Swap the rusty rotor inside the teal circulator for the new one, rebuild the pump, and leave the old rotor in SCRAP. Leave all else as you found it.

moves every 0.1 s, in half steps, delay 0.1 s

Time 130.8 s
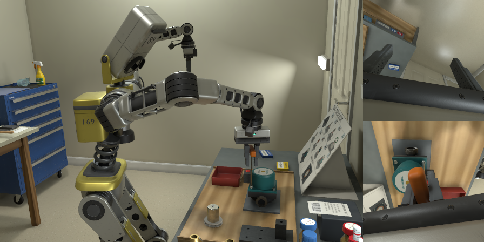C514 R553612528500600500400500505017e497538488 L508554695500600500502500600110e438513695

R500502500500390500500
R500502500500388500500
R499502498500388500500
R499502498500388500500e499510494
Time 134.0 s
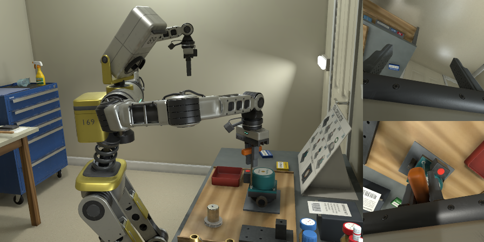C514 R553611528500600500454500589017e498551482 L509554695500600500502500600110e438514695

R502494499500590500500
R502498499500602500500e499488503
R500500500500606500500
R500498500500606500500
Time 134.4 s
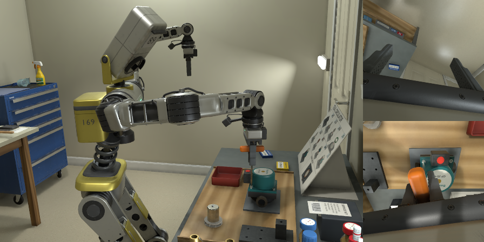C514 R554610528500600500518500598017e498550483 L508554695500600500502500600110e438514695

R499500498500606500500
R499500498500606500500
R498500501500604500500e498488501
R498498501500604500500
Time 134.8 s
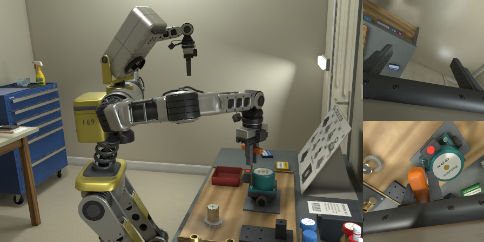C514 R553610528500600500582500558017e497549483 L508554695500600500502500600110e438514695

R498500501500606500500
R500500500500606500500
R500500500499606498500
R498500501499604498500e497484504
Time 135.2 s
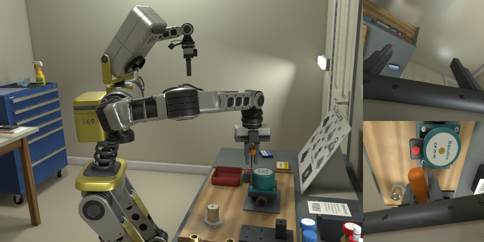C514 R553610528500600500600500494017e497547483 L508554695500600500502500600110e438513695

R498500501500604500500
R501498502500606500500
R500500500500606500500
R498500501500606500500
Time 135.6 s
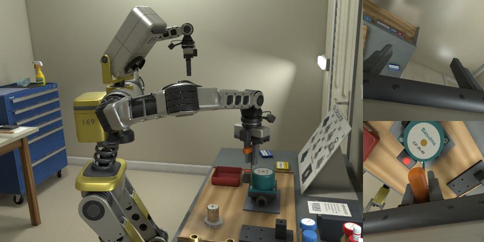C514 R553610528500600500560500420017e497544484 L508554695500600500502500600110e438514695

R498500501500606500500
R501500502500604500500e499484507
R503500501500604500500
R501498502500606500500
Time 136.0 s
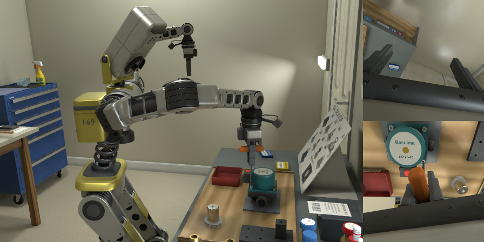C514 R553610528500600500487500401017e497542485 L508554695500600500502500600110e438514695

R500498500500606500500
R500500500500606500500
R501500502500606500500
R500500500500604500500e500482509
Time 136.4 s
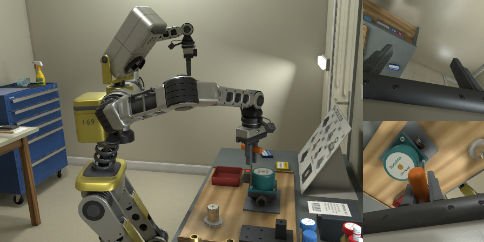C514 R553610528500600500421500439017e497540486 L508554695500600500502500600110e438514695

R502500499500600500500
R500508500500578500500
R500514500500552500500
R500510500500526500500
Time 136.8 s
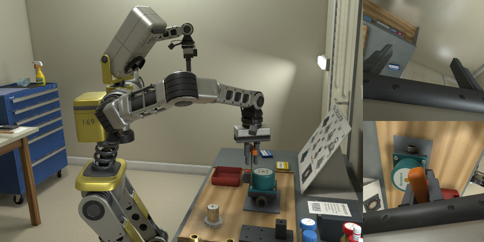C514 R553611528500600500400500498017e497537487 L508554695500600500502500600110e438513695

hold
R500502500
hold
R500502500500492500500
R500502500500456500500
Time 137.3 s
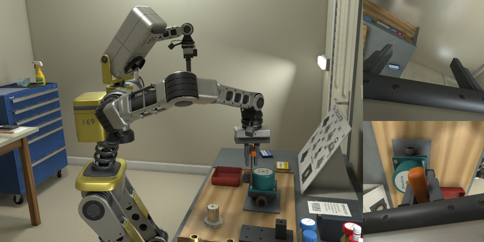C514 R553612528500600500400500505017e497538488 L508554695500600500502500600110e438513695

R500502500500416500500
R500502500500394500500
R500502500500390500500
R499502498500390500500e499510494
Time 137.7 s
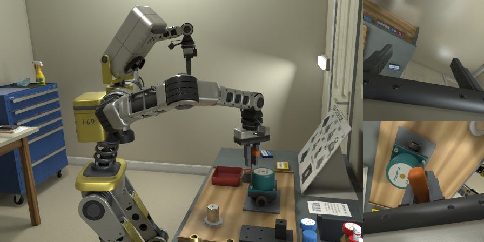C514 R553612528500600500410500456017e497540486 L508554695500600500502500600110e438514695

R499502498500388500500
R499502498500390500500
R499502498500390500500
R499502498500390500500
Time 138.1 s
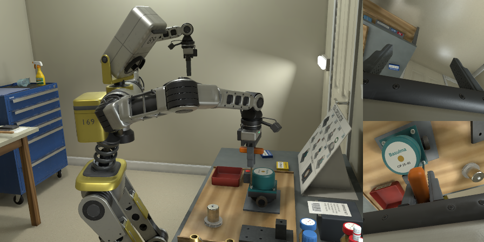C514 R553612528500600500470500405017e497542485 L508554695500600500502500600110e438514695

R499502498500390500500e501506497
R499502498500390500500
R499502498500390500500
R501502497500390500500
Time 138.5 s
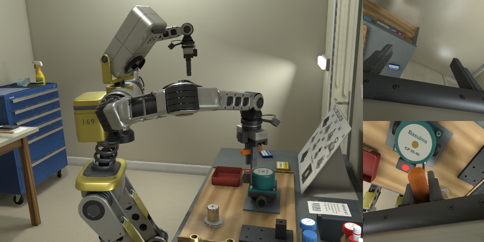C514 R553612528500600500548500413017e497544484 L508554695500600500502500600110e438513695

R502502499498390501500
R502502499498392501500
R502502499500390500500e500504500
R501502497500390500500
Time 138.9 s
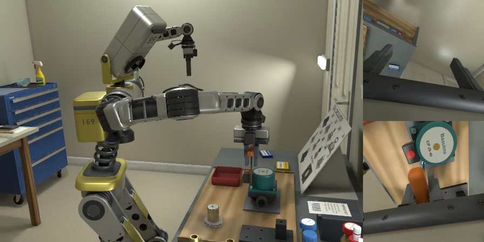C514 R553612528500600500597500474017e497547483 L508554695500600500502500600110e438513695

R502502499500390500500
R502502499500390500500
R502502499500390500500
R502502499500390500500e503504501
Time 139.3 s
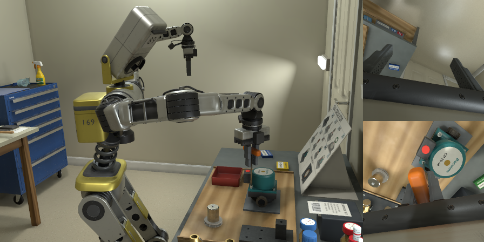C514 R553612528500600500590500543017e497549483 L508554695500600500502500600110e438514695

R502502499500390500500
R501502502500392500500
R501502502500392500500
R501502502500390500500
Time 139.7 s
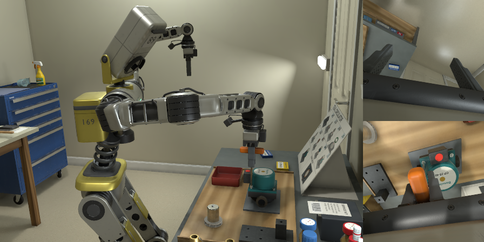C514 R553612528500600500522500598017e498550483 L508554695500600500502500600110e438513695

R500502500500396500500e500502500
R500502500500434500500
hold
hold
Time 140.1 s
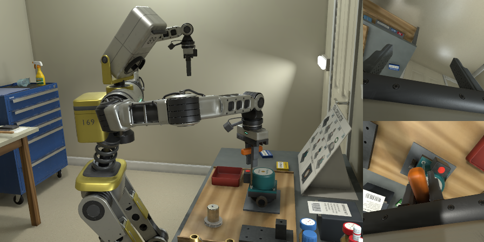C514 R553612528500600500456500590017e498551483 L508554695500600500502500600110e438514695

hold
R500494500
R500486500500506500500
R503484496500532500500
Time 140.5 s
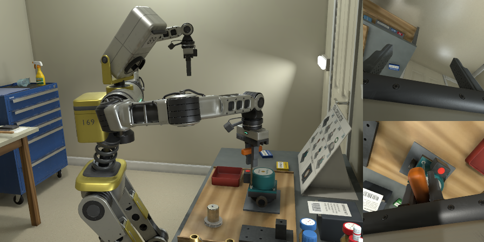C514 R553612528500600500454500589017e498551483 L508554695500600500502500600110e438514695

R504490494500564500500
R505494491500590500500
R507494488500604500500
R508494485500610500500e497490499
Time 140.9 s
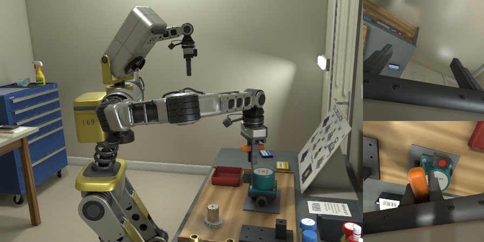C514 R554609527500600500484500599017e497550483 L508554695500600500502500600110e438514695

R508496485500612500500e495486498
R510496488499612498500
R511498490499612498500
R511498490500612500500
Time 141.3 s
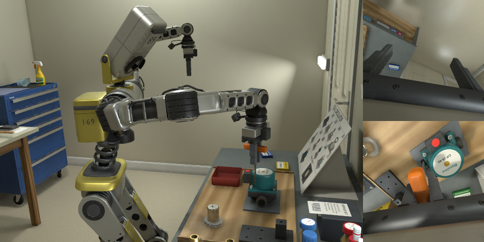C514 R556608524500600500569500573017e497548483 L508554695500600500502500600110e438513695

R511498490500612500500
R512498492500612500500e502486508
R514498493500612500500
R515498495499612498500
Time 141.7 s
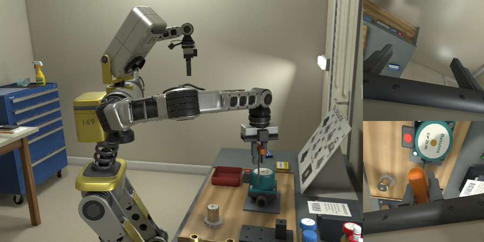C514 R558608522500600500600500499017e498546484 L508554695500600500502500600110e438514695

R513500496499612498500
R514500497500612500500
R514500497500612500500
R515502499500612500500
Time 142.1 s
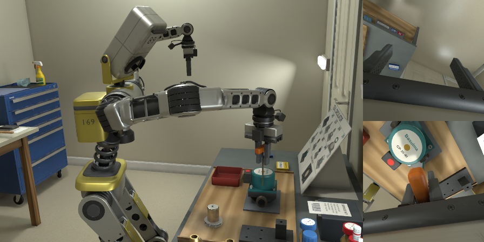C514 R562608521500600500567500426017e499545486 L508554695500600500502500600110e438514695

R515502499499612498500e508490516
R516502501500612500500e510488520
R517500503500612500500
R517502503500612500500
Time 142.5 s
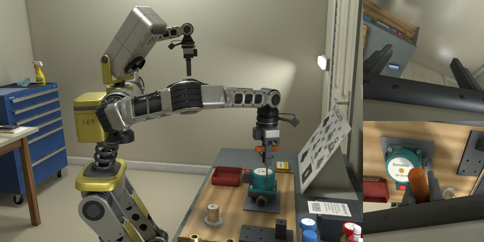C514 R565608521500600500491500400017e501544489 L508554695500600500502500600110e438514695

R517504503499612498500
R515506504500612500500
R514506506500612500500
R514506506500612500500
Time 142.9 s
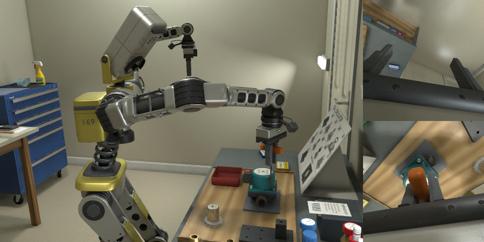C514 R568609521500600500421500439017e503543493 L508554695500600500502500600110e438514695

R512506505500610500500e508492521
R509504505500594500500e503492516
R505500502499572498500e504504505
R503500501500542500500
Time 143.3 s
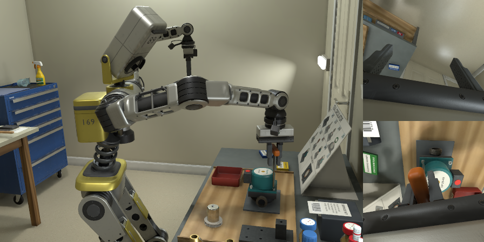C514 R571610523500600500401500511017e505542497 L508554695500600500502500600110e438514695

hold
hold
hold
R498504501
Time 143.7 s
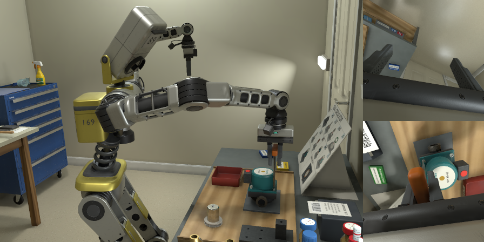C514 R571610523500600500404500530017e505543497 L508554695500600500502500600110e438514695

R498510501
R500514500
R500512500
R501508502
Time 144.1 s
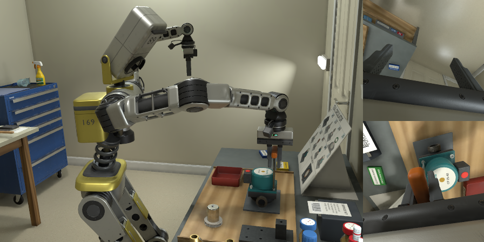C514 R571612523500600500404500529017e505544497 L508554695500600500502500600110e438514695

hold
R500502500
hold
R500502500500494500500
R500502500500456500500
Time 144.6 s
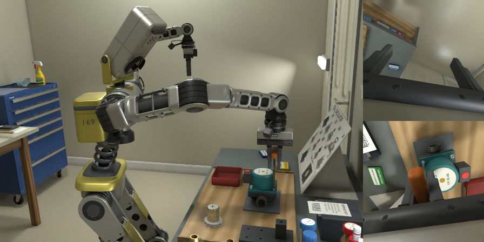C514 R571613523500600500404500529017e505544497 L508554695500600500502500600110e438514695

R500502500500414500500
R498502501500392500500
R498502501500390500500
R500502500500390500500
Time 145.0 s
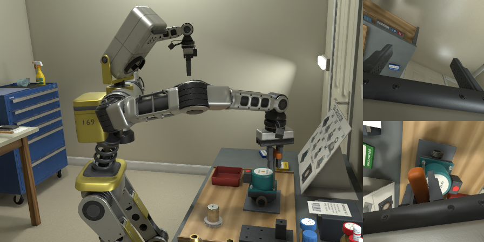C514 R571613523500600499402500478017e505546496 L508554695500600500502500600110e438514695

R499502498501388502500
R499502498501388502500
R499502498500390500500
R499502498500390500500
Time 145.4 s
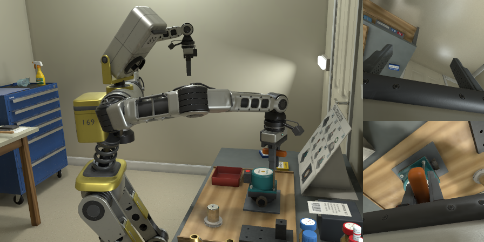C514 R571613523500600500449500414017e505548495 L508554695500600500502500600110e438514695

R499502498500388500500
R499502498501388502500e499502498
R500502500501388502500
R500502500500390500500
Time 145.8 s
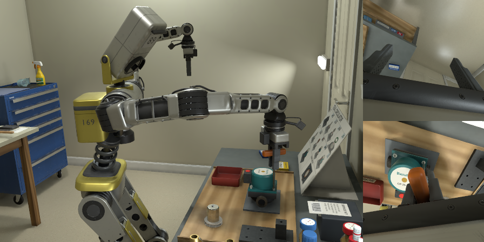C514 R571613523500600500528500404017e505550494 L508554695500600500502500600110e438514695

R500502500500390500500
R502502499500388500500
R502502499500388500500
R502502499500390500500
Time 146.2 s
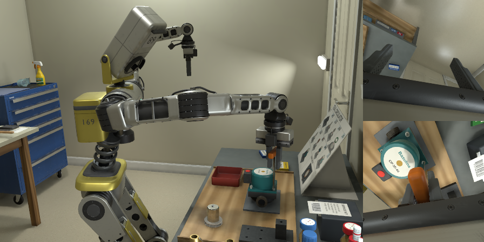C514 R571613522500600500589500455017e505551494 L508554695500600500502500600110e438514695

R502502499500390500500
R502502499500388500500
R502502499500388500500e504500503
R502502499500390500500
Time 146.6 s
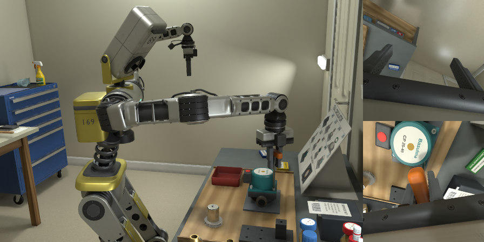C514 R571613522500600500594500534017e505553493 L508554695500600500502500600110e438514695

R501502502500390500500
R501502502500388500500
R501502502500388500500
R501502502500388500500
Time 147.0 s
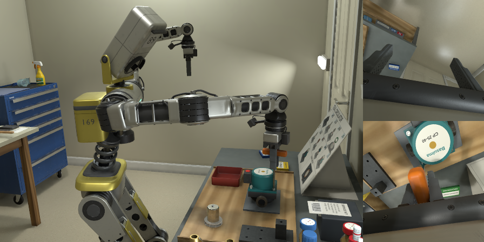C514 R571613522500600500540500592017e505554493 L508554695500600500502500600110e438514695

R501502502500396500500
R500502500500434500500
hold
hold
